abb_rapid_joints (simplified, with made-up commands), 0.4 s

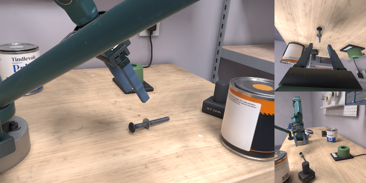R joints 36 1 136 41 12 -51, 232 -166 96, 52 -21 -83, 38 93 0, 53. Camera -159 -422 275, 79 50 -36, 55 -83 4
MoveAbsJ [35.9,1.3,135.8,40.6,12.2,-51.2], v10, fine, tool0;
g_MoveTo 53.2;

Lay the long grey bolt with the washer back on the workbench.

MoveAbsJ [34.3,-2.5,136.7,29.8,13.9,-38.9], v150, fine, tool0;
